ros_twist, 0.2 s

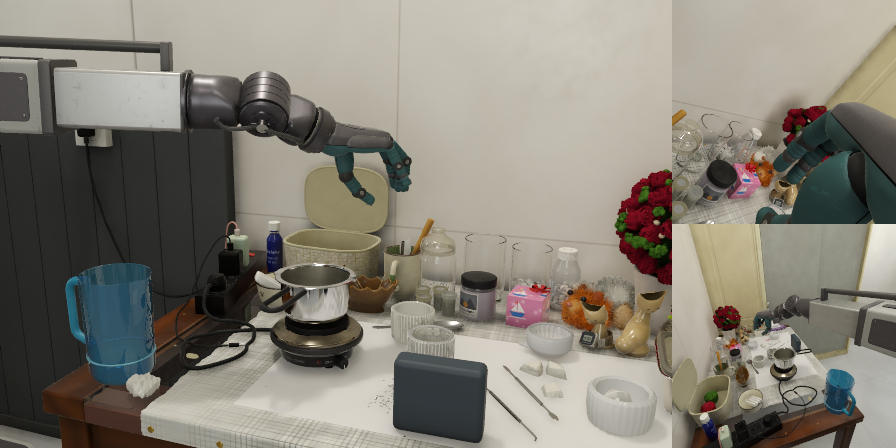R 754 367 246, 29 31 -91, 69 59 42, 32, tips 15 25 122, 21 73 123, 4 71 123, -13 72 120, -28 74 108. Camera 1027 -580 439, -33 91 -24, 94 34 0

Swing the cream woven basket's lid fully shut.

twist: {linear: {x: -0.121, y: 0.199, z: 0.006}, angular: {x: 0.15, y: -0.31, z: 0.55}}
gripper: {position: 0.027}
thumb: {thumb_x: 0.001, thumb_y: 0.003, thumb_z: -0.003}
index: {index_x: 0.000, index_y: 0.015, index_z: 0.000}
middle: {middle_x: 0.005, middle_y: -0.003, middle_z: -0.001}
ring: {ring_x: 0.000, ring_y: 0.000, ring_z: 0.000}
little: {little_x: 0.000, little_y: 0.000, little_z: 0.000}
